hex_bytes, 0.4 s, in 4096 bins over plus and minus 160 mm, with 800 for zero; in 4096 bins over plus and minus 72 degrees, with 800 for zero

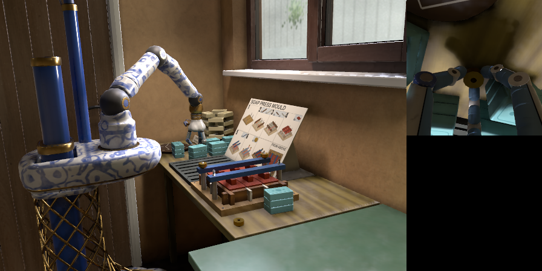R -48 452 1781, 0 100 0, 98 0 22, 26, tips 0 -21 146, 17 10 146, -19 11 146. Base. Camera 468, -1 21 98, 100 4 0

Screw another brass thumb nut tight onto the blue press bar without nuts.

6527C451E8027FE674EBE800800800800800800800800800800800800
